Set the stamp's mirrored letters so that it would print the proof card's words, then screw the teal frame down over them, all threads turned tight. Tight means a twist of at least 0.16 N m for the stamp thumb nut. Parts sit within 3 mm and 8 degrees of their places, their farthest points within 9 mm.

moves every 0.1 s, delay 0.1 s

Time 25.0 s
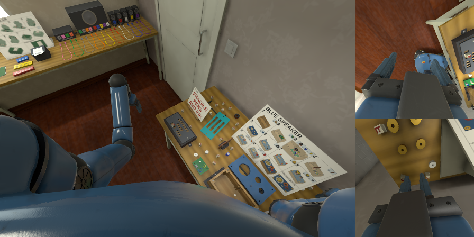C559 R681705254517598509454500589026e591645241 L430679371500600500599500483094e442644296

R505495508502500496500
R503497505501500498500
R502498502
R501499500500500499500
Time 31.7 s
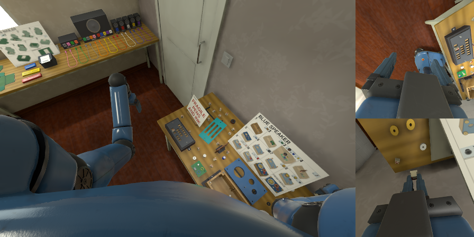C559 R685710260522596515454497589013e594644242 L430678371500600500599500483094e442644296

hold
hold
hold
hold
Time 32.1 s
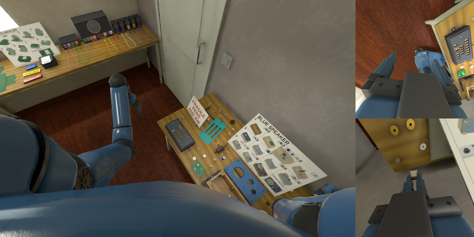C559 R685711260522596515454497589013e593644242 L430679371500600500599500483094e442644296

R494491495500498500500
R486482492500496500500
R476471498500488500500
R465463506500478501500
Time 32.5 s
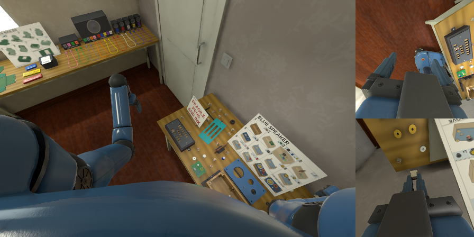C559 R681705258521596516449497586013e590646241 L430679371500600500599500483094e442644296

R453466511499473501500
R443475515499470501500
R437482518499467502500
R437487521500465502500
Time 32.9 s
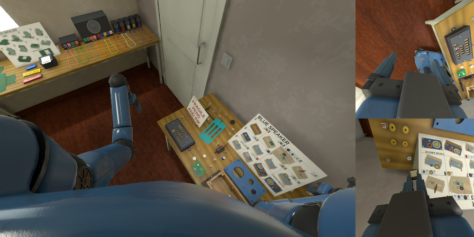C559 R659692264513597522418498558013e576651240 L430679371500600500599500483094e442644296

R440490523500464502500
R443492524499464502500
R448494526499463501500
R452496527499463500500
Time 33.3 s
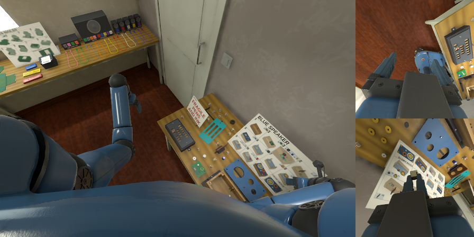C559 R633687274498597523400497507013e562653239 L430679371500600500599500483094e442644296

R456496527500463498500
R461496528501463496500
R463497528502463494500
R465497528502464494500
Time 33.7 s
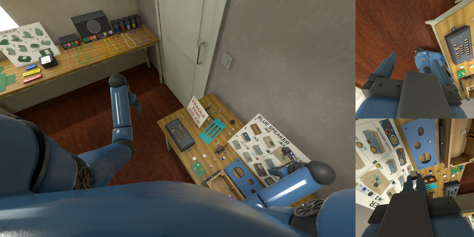C559 R614685286492598519412502452013e554653237 L430679371500600500599500483094e442644296

R466497529501464494500
R467497529501464494500
R469497529502464494500
R469497529502463494500
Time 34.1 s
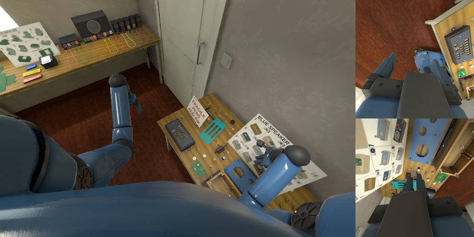C559 R598684300492598516457511410013e552653235 L430679371500600500599500483094e442644296

R468496529501463494500
R468496529501464493500
R467496529501464494500
R467496528501464494500
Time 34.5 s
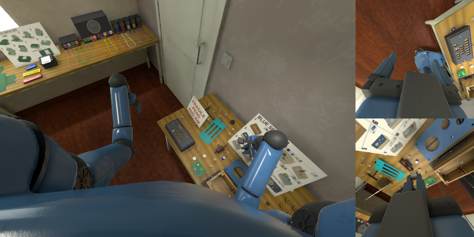C559 R584682312494599513512513402013e555653238 L430679371500600500599500483094e442644296

R466496528501464494500
R465496529501464494500
R463495529501464494500
R461495529501464494500
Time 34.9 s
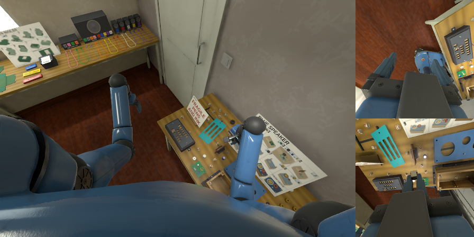C559 R568680325497599511564510424013e556653246 L430679371500600500599500483094e442644296

R458495529501464494500
R456494530501465494500
R453493532500465493500
R450493533498465494500
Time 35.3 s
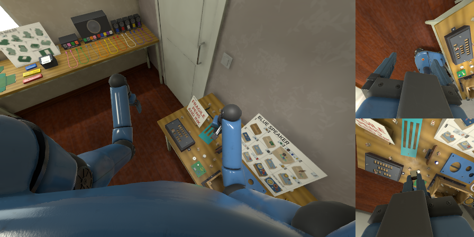C559 R551678337501599511593503462013e554652255 L430679371500600500599500483094e442644296

R447494533497466494500
R446494534496467494500
R447494533493469495500
R449495532490472494500
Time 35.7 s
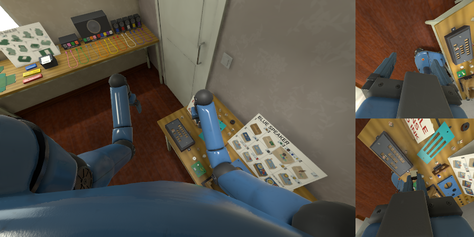C559 R524676353507600505598492520013e542643278 L430679371500600500599500483094e442644296

R455496528488477494500
R462498523489481495500
R474500517494486498500
R484502511498491500500
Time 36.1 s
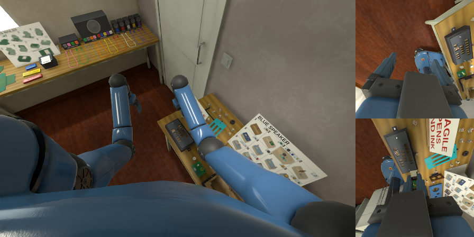C559 R507675364515599493586490550013e530628295 L430679371500600500599500483094e443644295

R493502505
hold
hold
hold
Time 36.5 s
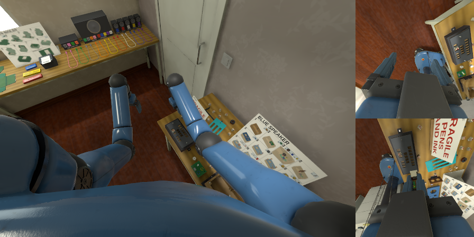C559 R505675365515599493584491553013e528626297 L430679371500600500599500483094e442644296

L500500500
R500503500e500504499 L500503500e500503500
R500508500e500509500 L500508500e500508500
R500513500e500514500 L500513499e500514500
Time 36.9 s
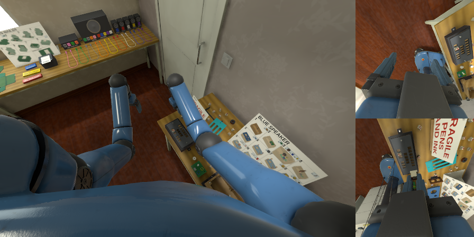C559 R505676365515599494584491553013e529626296 L430679371500600500599500483094e442643296

R500518500e500519500 L500518500e500518500
R500523500e500521499 L500523500e500521499
R500525500e500522499 L500525500e500521499
R500524500e500521499 L500524500e500521499
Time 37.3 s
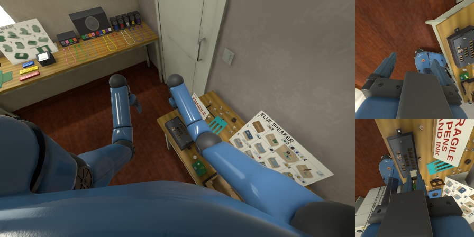C559 R505677365515599494585491553013e528625296 L430680371500600500599500483094e442643296

R500521500e500521499 L500521500e500520500
R500519500e500521499 L500519499e500520500
R500519500e500521499 L500519499e500521500
R500520499e500522499 L500520500e500521500
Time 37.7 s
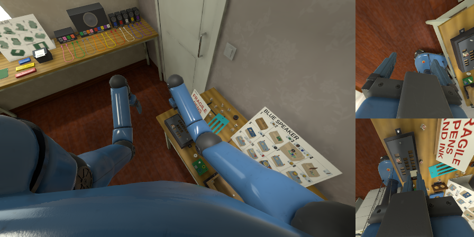C559 R505677365515599494585491553013e529625296 L430680371500600500598500483094e442643295

R500520500e500522499 L500521500e500521500
R500521500e500521499 L500520500e500521500
R500520500e500521499 L500520500e500520500
R501521499e500521499 L500520500e500520500
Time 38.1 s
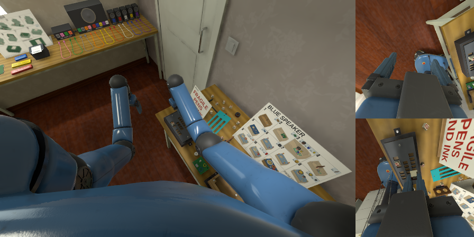C559 R505677365515599494585491553013e529625296 L430680371500600500599500483094e442643295

R501520500e500521499 L501519499e500520500
R500519500e500520500 L501519499e500520500
R500519500e500520500 L500520500e500520500
R500519500e500521499 L500520500e500520500
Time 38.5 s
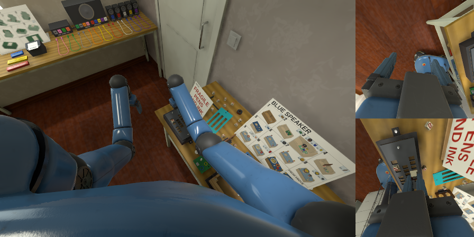C559 R505677365515599494585491553013e529626296 L430680371500600500598500483094e442644295

R500518500e500521500 L500518500e500520501
R500514500e500520500 L500514500e500520502
R500509500e500514500 L500509500e500514501
hold
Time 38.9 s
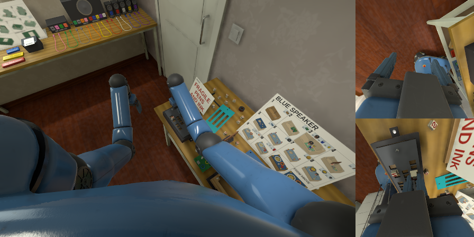C559 R505675365515599493585491553013e529625296 L430679371500600500599500483094e442643296

hold
R500500499
hold
hold
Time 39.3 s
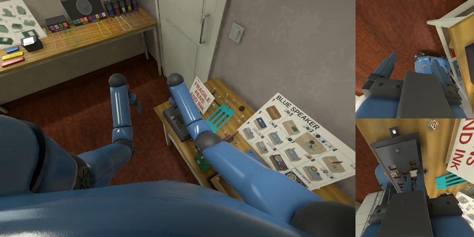C559 R505675365515599494585491553013e529626297 L430678371500600500599500483094e442644296

R501501500501500500500
R503502501
R503507501
R501512500
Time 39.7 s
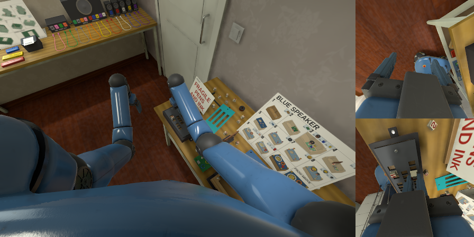C559 R506677366515599494585490553013e529627296 L430678371500600500599500483094e442644296

R500512499
R500509500
R500505500
R500502499
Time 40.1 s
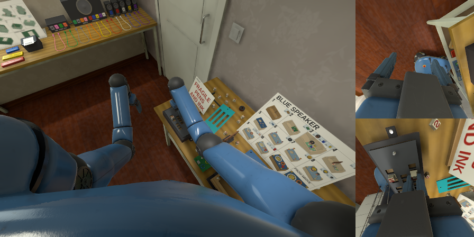C559 R506681366515599494585490553013e529627296 L430679371500600500599500483094e442644296

R499502498
R499501498
R500502499495500500500
R500503500490500500500
